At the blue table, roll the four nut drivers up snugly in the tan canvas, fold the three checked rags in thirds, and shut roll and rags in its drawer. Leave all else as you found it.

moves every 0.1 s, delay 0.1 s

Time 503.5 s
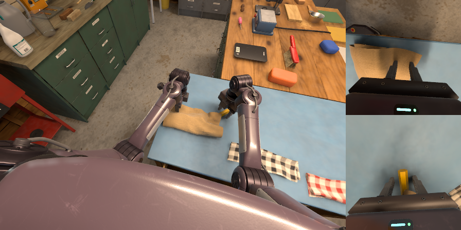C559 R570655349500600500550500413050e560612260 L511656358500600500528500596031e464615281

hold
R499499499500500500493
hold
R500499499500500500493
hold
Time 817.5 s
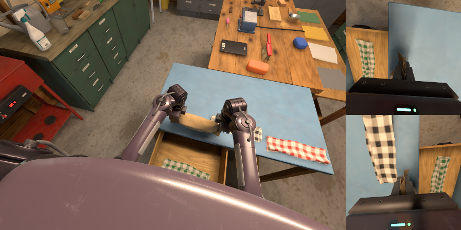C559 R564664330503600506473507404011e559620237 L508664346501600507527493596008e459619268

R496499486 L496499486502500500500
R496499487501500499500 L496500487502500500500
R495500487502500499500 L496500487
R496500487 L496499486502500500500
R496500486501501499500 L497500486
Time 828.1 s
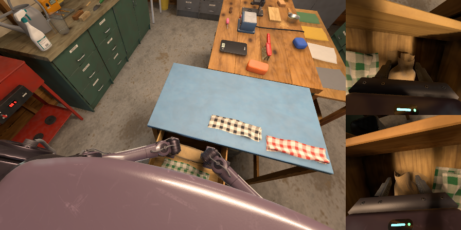C558 R557716306519596521473526407066e583617225 L501716322495596528527474593066e433617274

hold
R500494498 L499494498
R499489497 L498488496
R499487496 L498487495
R499487495 L498487496
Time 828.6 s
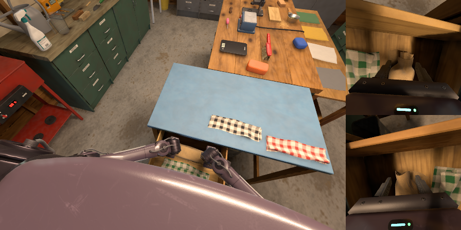C559 R557713305519596521473526407066e584617224 L501713321496596528527474593066e432617273

R499487496 L499487497
R499487497 L499487497
R499488496 L499488496
R499488495 L499488495
R498487493499500501500 L498487493498500500500
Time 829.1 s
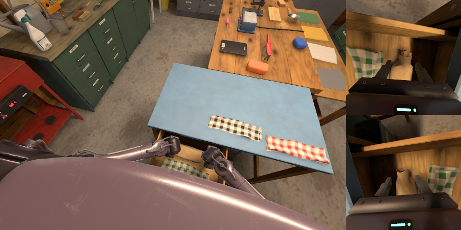C559 R557706303519596521473526407066e586616220 L501706320496596528527474593066e428616272

R497486492498500503500 L497486492497501499500
R497486490498500503500 L497486490496501499500
R496486489497499503500 L497486489496500499500
R497486488497499503500 L497486488496500499500
R497487489497500503500 L497487489496501499500
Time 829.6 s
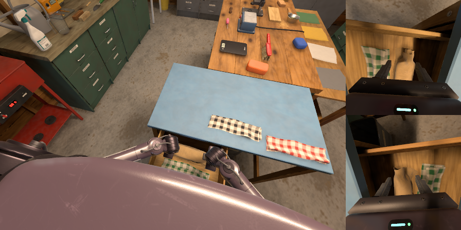C558 R555698299514598517473520406066e586616214 L499698315497598522527480594066e424616266

R498492494498500502500 L498492493
R499498498 L499498498499500500500
hold
hold
hold
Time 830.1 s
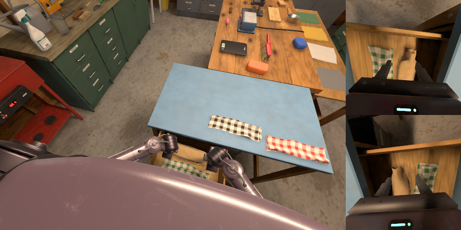C558 R555696297512598515472517405066e583616210 L499696313498598518528483595066e424616262

hold
R494502489498500501492 L500502488498500500492
R488505480496500503484 L500504477496500499483
R486506478496500503500 L500506473495500499500
R486506479496500503480 L500507474495500500480
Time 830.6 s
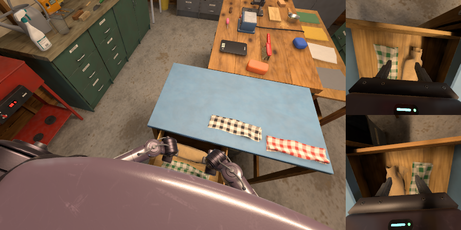C558 R551697291509599511472513405056e582616207 L499697307499599514528486595057e423616259

R487508481496499503500 L501508477495500500500
R489509483496499503500 L500509480495500500497
R491509486497500502500 L500509483496500500500
R491509487498500502495 L501508485498500499500
R492509488 L501509486498500499500
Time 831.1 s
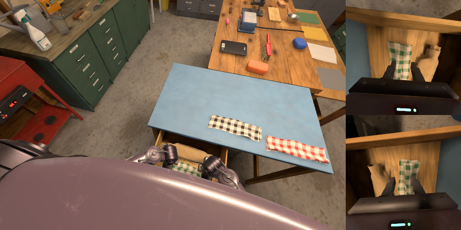C558 R545702282504600504472505404039e578616204 L499702296499600506528495596041e425617254

R492509489499500501500 L500510487498500500495
R493510490498500502500e492501497 L501510487498500500500
R492510490498500502496e491501497 L501510488498500499500
R492510490499500501500 L500510488498500499500
R493510490499500501500 L500509489498500499500
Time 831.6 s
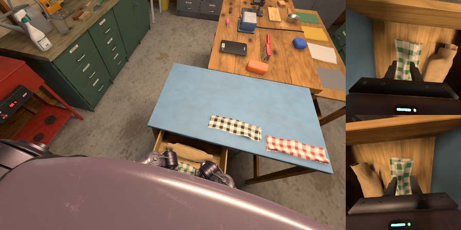C558 R541708277501600501472501404035e576616202 L500708289500600502528498596036e425617253

R496506494 L500506493
L500501497499500500497
L500499499500500500497
hold
hold
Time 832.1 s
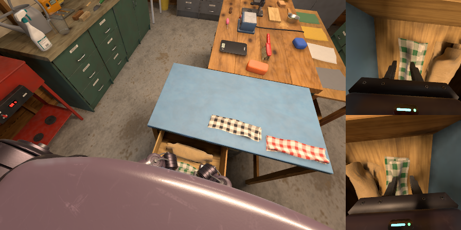C558 R539710275500600500472500404035e576616202 L500710286501600500527500596036e426617252

hold
R500499499
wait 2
R499505499502500500497 L500505500502500500500
R499511498504500499500 L500511500504501499497
R499513498505501498500 L499513501505501499500
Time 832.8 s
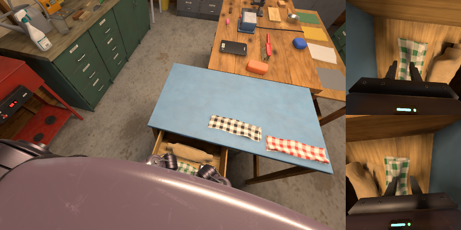C558 R539712275500600502472502404035e576616202 L500712287501600502528498596033e425617253

R500512498505501499500 L500512501505500499500
R500510498 L500510500
R500508498 L499508499
R499507500 L499507500
R500506500 L500506500501500500500
